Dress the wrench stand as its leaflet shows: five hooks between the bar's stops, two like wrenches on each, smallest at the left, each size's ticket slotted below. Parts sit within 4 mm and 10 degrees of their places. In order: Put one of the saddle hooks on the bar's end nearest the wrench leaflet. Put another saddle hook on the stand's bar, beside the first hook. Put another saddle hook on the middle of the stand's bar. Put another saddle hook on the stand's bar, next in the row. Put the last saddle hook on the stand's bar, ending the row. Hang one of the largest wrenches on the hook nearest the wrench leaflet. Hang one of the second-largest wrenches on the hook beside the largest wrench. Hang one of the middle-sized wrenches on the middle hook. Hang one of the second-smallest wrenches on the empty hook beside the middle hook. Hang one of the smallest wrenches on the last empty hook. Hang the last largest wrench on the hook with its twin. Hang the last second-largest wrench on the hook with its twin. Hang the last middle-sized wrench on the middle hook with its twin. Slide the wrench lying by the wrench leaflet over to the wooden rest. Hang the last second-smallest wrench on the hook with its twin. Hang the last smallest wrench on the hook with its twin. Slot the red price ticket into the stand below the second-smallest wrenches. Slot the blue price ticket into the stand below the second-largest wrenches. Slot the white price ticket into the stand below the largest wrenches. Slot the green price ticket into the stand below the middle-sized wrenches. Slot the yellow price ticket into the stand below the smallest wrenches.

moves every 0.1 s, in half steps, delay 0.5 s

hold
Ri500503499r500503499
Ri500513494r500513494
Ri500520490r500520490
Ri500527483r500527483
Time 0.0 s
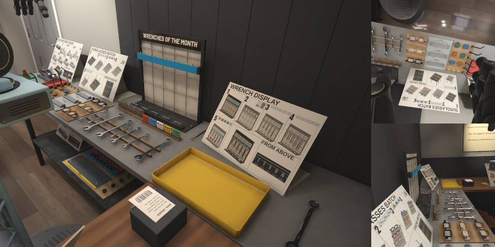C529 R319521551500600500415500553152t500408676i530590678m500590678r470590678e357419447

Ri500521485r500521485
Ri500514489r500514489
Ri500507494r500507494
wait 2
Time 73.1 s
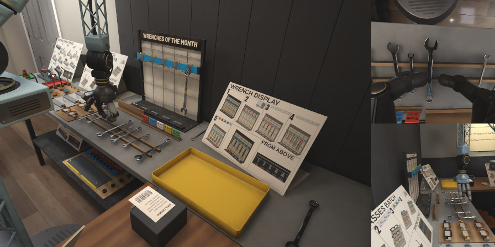C529 R412628485495600505424493564017t500478658i530624657m500519660r470622659e414445468

R509558511495500495500
R506548503498500496500
R504538501
R500522500
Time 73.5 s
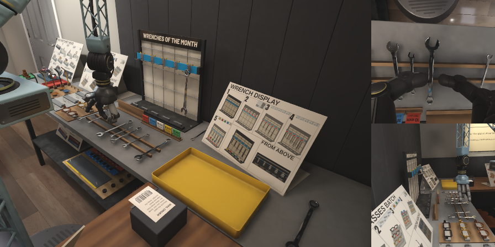C529 R413633486497600503424496565016t500479658i530624657m500519660r470622659e413449475

hold
hold
Rt500502500m500497500r500502498
Rt500504500m500496500
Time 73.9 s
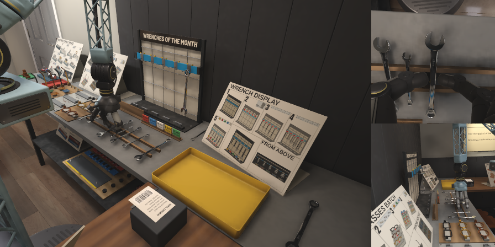C529 R415644487499600500424499565016t500479658i530624657m500518660r470622659e412459487

Rm500496501
Rt500503501m500496501r500503497
Rt500503501m500496501
Rt500503501m500496501
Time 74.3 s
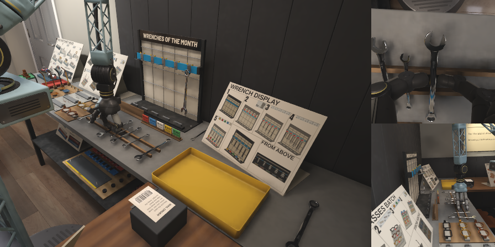C529 R415645487500600501424499565014t500480657i530624657m500518659r470622659e411460488

Rt500499500m500499500
Rt500501498i500497503m500496497r500502498
Ri500495504r500499500
Rt500503499i500494505m500495498r500499501
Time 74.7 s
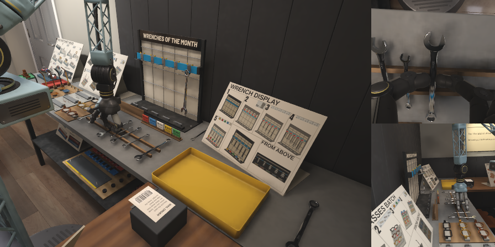C529 R415645487500600501424499565005t500484657i530624657m500513660r470621660e411460488

Ri500493506r500499501
hold
R500492500i500493505r500499501
R500468500i500496503
R506442501502500498500
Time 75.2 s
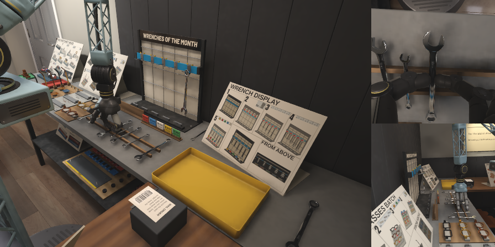C529 R415645487500600501424499565005t500484657i530621660m500512659r470618662e411460488

R519426506507500493500i500496502m500495497r500498502
R536426516514500486500
R555436523524500481500t500504498i500495503m500493497r500496503
R564444526527500476500t500505497i500494504m500492496r500496503e454464484
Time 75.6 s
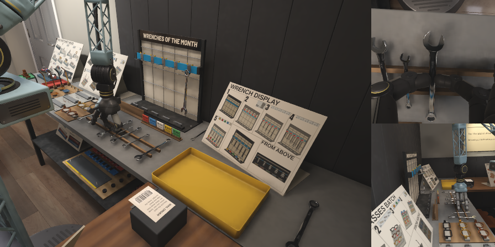C529 R415643488500600501424499565004t500484657i530613666m500512660r470618663e411457486

R570448528529500474500t500506497i500493504m500491496r500495503e459476493
R572448527529500474500i500492504m500490495r500496503e464484498
R570450530531500474500i500493503r500495503e472490501
R568450528531500474500t500507496i500494503r500494504
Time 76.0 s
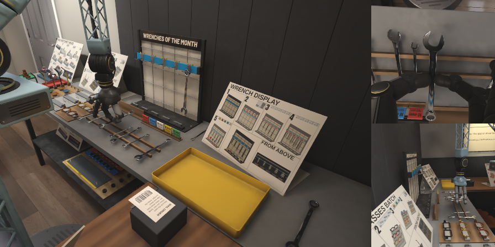C529 R420629490506599508424500565004t500484658i530609669m500511660r470616665e403444476

R566456526531500474500r500496502
R564460526531500472500i500497502r500496502
R561466525531502472500
R555472523529502472500r500495503
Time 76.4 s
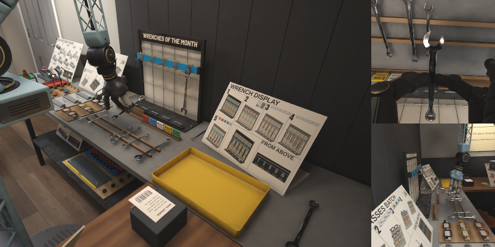C529 R435618496523593528424499565003t500484658i530601673m500511660r470611668e397440474

R551478522529502474500
R547484520531502472500
R545490519531502472500
R540496517531502472500
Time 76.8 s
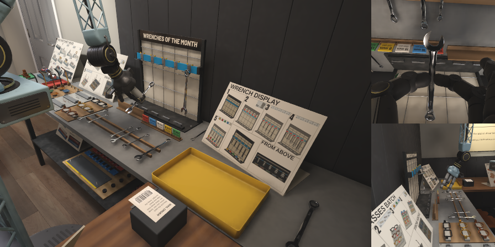C529 R449608502539579547424499565003t500484658i530596676m500511660r470604672e397442476

R536500518531502472500
R532504516531502472500
R532508516531502472500
R532508516531502472500
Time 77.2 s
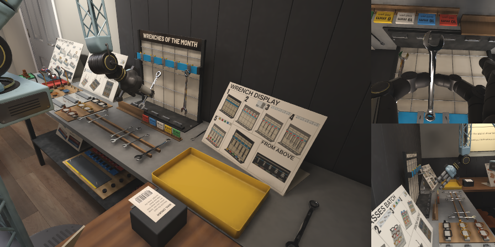C529 R460603507553560560425500566003t500484658i530595676m500511660r470600675e404452485

R532508516531502472500e559608535
R530508518527502474500
R533506524522502481500
R527504525514500486500
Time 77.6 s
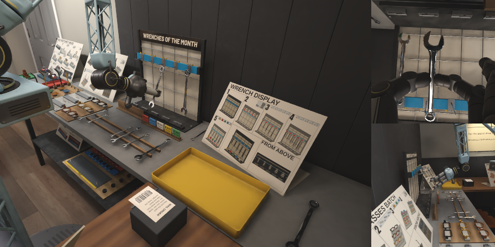C529 R468602510563536569426500567003t500484658i530595676m500511660r470600675e414470495

R516502514507500493500
hold
hold
hold
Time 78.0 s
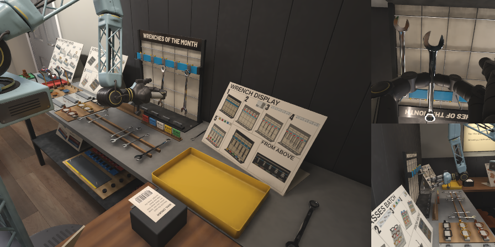C529 R475603514568510573427500568003t500484658i530595676m500511660r470600675e423488501

R510500513502500498500
R521502526504500498500
R528508535
R528510535
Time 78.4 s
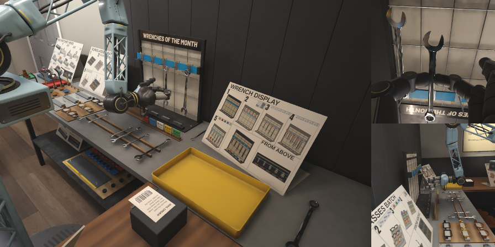C529 R478603517569504573427500569003t500484658i530595676m500511660r470600675e424491501

R526508533
R524506529
R516508518
R507510505
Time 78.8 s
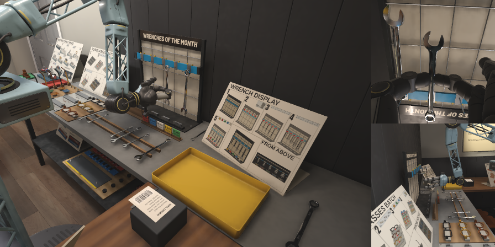C529 R481604520568502573427500569003t500484658i530595676m500511660r470600675e425492502

R500506500
hold
hold
hold
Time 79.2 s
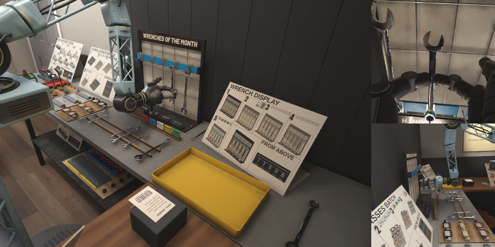C529 R487605527568502573427500569003t500484658i530595676m500511660r470600675e425493502

Rt500504498m500495498
Rt500499500m500499500
Rm500501500
Rt500499500
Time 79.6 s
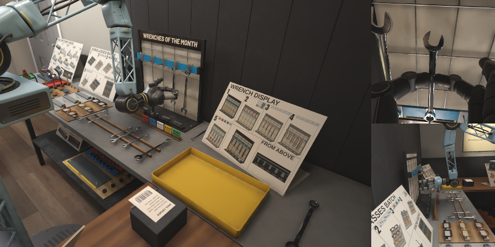C529 R487607527569502573427500569003t500484658i530595676m500511660r470600675e425494503

Rt500499500m500502500
Rt500498500i500505497m500504500r500505497
Rt500495500i500517491m500506500r500514491
Rt500497500i500520489r500518487
Ri500518488r500514490
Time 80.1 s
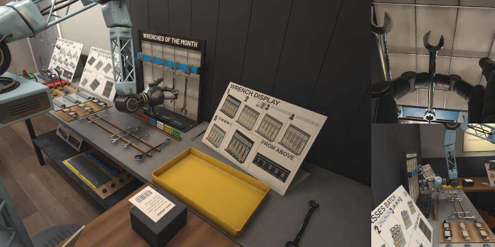C529 R487607527569502573427500569004t500483658i530595676m500511660r470600675e425494503

Ri500511491m500502500r500512491
Ri500509493r500508494
Ri500507494
R491500489
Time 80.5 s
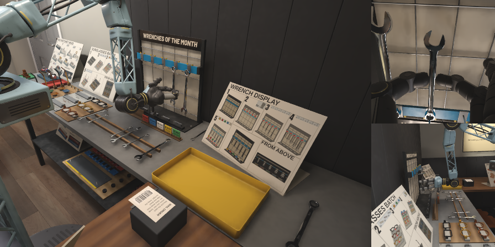C529 R487607527569502573427500569013t500480658i530610669m500517660r470612667e425494503

R476500471r500501499
R462498454497500504500e503492494
R455494447489500509500e496470486
R456488451482498516500
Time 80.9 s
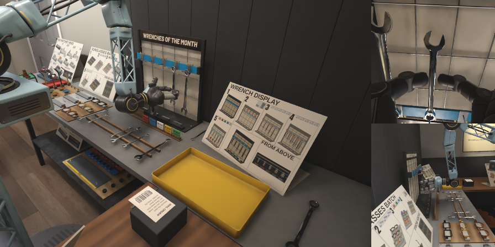C529 R487607527569502573427500569015t500480658i530623659m500518660r470624658e425494503

R461486461476498521500
R468486466473498524500
R470486467471498526500
R470486467471498526500
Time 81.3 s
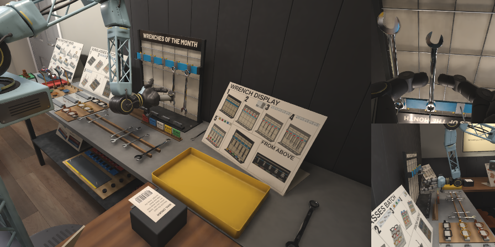C529 R480606519569507572427500569015t500479658i530624657m500518660r470624658e425491501

R468486468471496526500
R468488468469496526500
R468492468469498528500
R466498466471500528500
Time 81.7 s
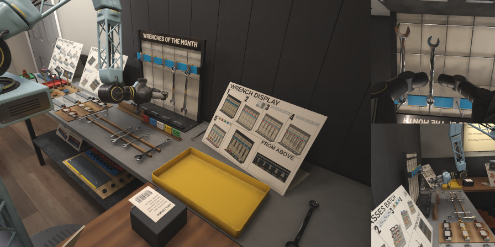C529 R472604512564530570426500567015t500479658i530624657m500518660r470623658e417473496

R463504464471498528500
R463512460469498528500
R461518459469498528500
R459524459471498528500
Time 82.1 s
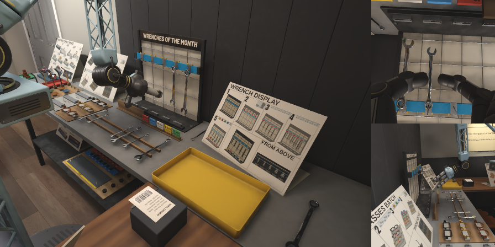C529 R465603505555555563424500566015t500479658i530624657m500518660r470623658e407453485

R459530459471498528500
R456536457471498528500
R454540455471500528500
R452544456471500528500
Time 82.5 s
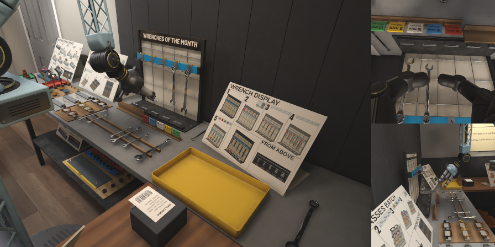C529 R456605496542575551424499565015t500480658i530624657m500518660r470623658e401442474

R452546456471498530500
R459542461475498527500
R470534467480500521500
R473528475484500516500
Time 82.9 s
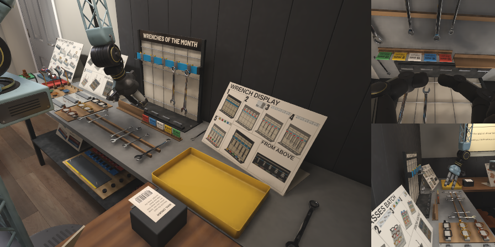C529 R446613487525590535423497564015t500480658i530624657m500518660r470623658e402438468

R473526477484500516500
R477524479486498516500
R479524478488498514500
R477524479488500514500
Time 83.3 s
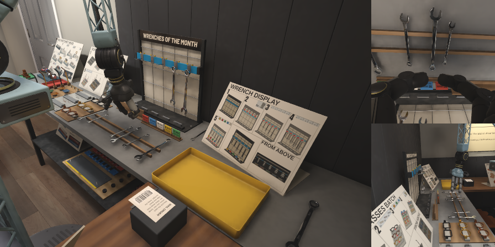C529 R438622478509598519423495564015t500480658i530624657m500518660r470623658e412440461

R482516486
hold
R498502500500500502500
R498500502
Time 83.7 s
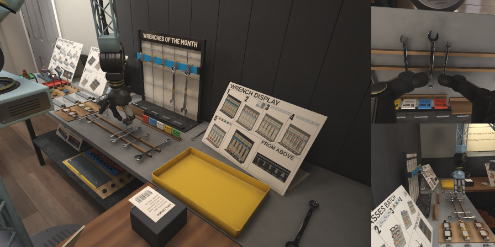C529 R432627473499600508423494564015t500480658i530624657m500518660r470623658e425443452

hold
R500502500t500501500m500499500
R507520509
R521542522
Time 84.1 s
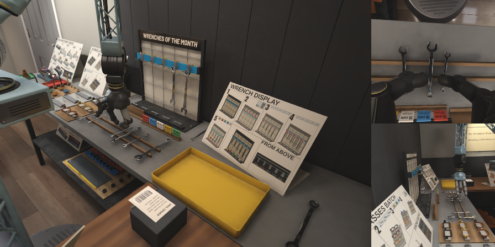C529 R430629472495600505424493564015t500480658i530624657m500518660r470623658e431446447

R523556525
R521558522
R512548513
R505538505
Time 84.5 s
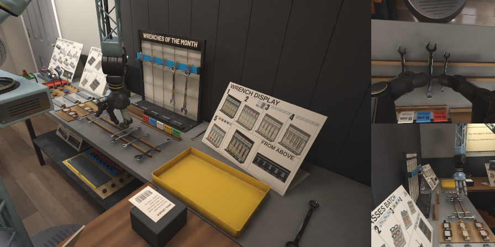C529 R431630472495600505424493564014t500480658i530624657m500518660r470623658e432447448

R502522500
R500508498
hold
hold
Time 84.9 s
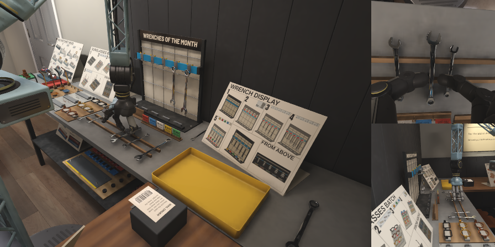C529 R435642476494600505424493565014t500480658i530624657m500518660r470623658e437458460

Rt500501500m500499500
Rt500504500m500495500
R500500500t500505500
Rt500505500m500495500
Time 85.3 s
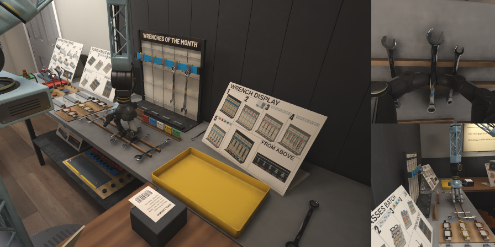C529 R435645476495600505424493564014t500480658i530624657m500518660r470623658e436460465

Rt500504500m500495500
Rt500504500m500495500
Rt500500499m500498499r500501499
Rt500502497i500496504m500495496r500499501
